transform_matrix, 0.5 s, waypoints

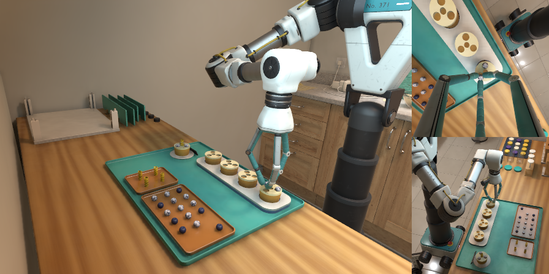R 411 -30 67, 0 0 -100, -44 90 0, 11, tips 0 -11 200, 11 6 200, -10 6 199. Base. Camera 901 371 414, -55 -76 -35, -82 57 4
matrix: -0.898 -0.439 -0.001 0.411 -0.439 0.898 0.003 -0.030 0.000 0.003 -1.000 0.067; gripper: 0.011; thumb: 0.000 -0.011 0.200; index: 0.011 0.006 0.200; middle: -0.010 0.006 0.199
base: 0.000 0.000 0.000

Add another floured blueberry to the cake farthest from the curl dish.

matrix: -0.898 -0.439 -0.002 0.413 -0.439 0.898 0.003 -0.031 0.000 0.003 -1.000 0.058; gripper: 0.000; thumb: 0.000 -0.008 0.199; index: 0.006 0.004 0.198; middle: -0.006 0.003 0.198
